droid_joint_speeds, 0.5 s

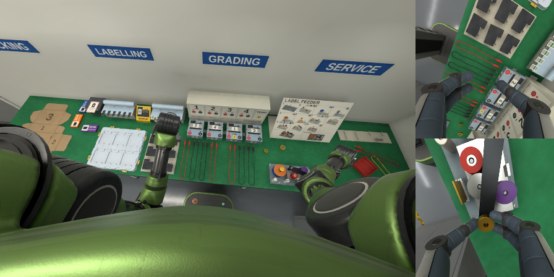R joints 52 25 50 -26 -105 -40, 328 -611 91, 0 -1 -100, 98 -19 0, 18, tips 0 -18 144, 12 16 146, -12 18 146. L joints -10 -11 132 -20 -85 -153, 423 199 310, 0 0 -100, 93 37 0, 38, tips 0 28 145, 12 -27 147, -12 -27 147. Torso joints 827. Base. Camera 94 5 1010, 42 4 -91, 10 -100 0

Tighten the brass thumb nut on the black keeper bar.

[0.27, 0.03, -0.05, 1.23, -0.07, 1.87, 0.98, 0.000, 0.000, 0.000, 0.000, 0.000, 0.000, 0.000, 0.000, 0.000, 0.00, 0.00, 0.01, 0.00, 0.00, 0.00, 0.70, 0.000, 0.000, 0.000, 0.000, 0.000, 0.000, 0.000, 0.000, 0.000, 0.000, 0.000, 0.000, 0.000]
